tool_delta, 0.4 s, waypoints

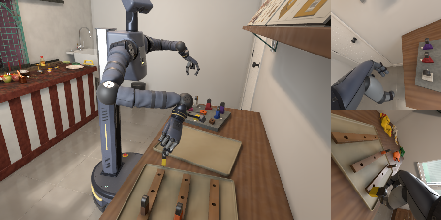R 27 487 729, -43 90 0, -1 0 -100, 11, tips 15 29 124, 15 65 125, 6 44 65, -10 41 57, -21 40 52. L 223 355 1601, 0 100 0, -97 0 -22, 51, tips 15 -13 124, 24 -79 125, 6 -80 125, -10 -40 66, -21 -39 60. Base. Camera 597, 2 39 92, 100 -5 0

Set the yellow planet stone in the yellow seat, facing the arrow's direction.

R527418478492499484489t501515496i502485496m500501497r499501499l500501499 L500500500500500500501t500500500i500500500r500500499l500500500
